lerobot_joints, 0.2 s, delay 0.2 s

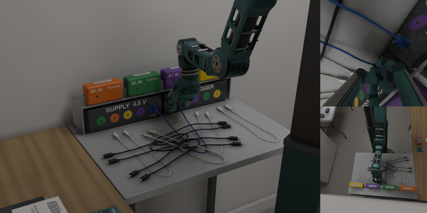R joints 27 16 74 -1 -103 -6, 466 -185 869, 43 -15 -89, 83 -32 46, 21, tips 0 29 106, 12 7 152, -12 7 152. Torso joints 826. Base. Camera -411 1004 1563, 57 -70 -43, -77 -63 0
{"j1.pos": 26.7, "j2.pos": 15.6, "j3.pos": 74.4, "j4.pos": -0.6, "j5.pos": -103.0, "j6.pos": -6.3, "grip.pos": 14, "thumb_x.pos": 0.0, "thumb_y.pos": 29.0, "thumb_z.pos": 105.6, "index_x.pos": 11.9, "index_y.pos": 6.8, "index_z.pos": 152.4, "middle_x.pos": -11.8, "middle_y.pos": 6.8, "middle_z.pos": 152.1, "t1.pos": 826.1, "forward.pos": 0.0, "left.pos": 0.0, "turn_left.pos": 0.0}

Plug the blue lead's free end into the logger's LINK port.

{"j1.pos": 26.7, "j2.pos": 17.0, "j3.pos": 72.5, "j4.pos": -0.6, "j5.pos": -101.9, "j6.pos": -6.3, "grip.pos": 4, "thumb_x.pos": 0.0, "thumb_y.pos": 29.0, "thumb_z.pos": 105.5, "index_x.pos": -7.1, "index_y.pos": -4.1, "index_z.pos": 140.4, "middle_x.pos": 7.9, "middle_y.pos": -5.0, "middle_z.pos": 138.3, "t1.pos": 826.1, "forward.pos": 0.1, "left.pos": 0.0, "turn_left.pos": 0.0}
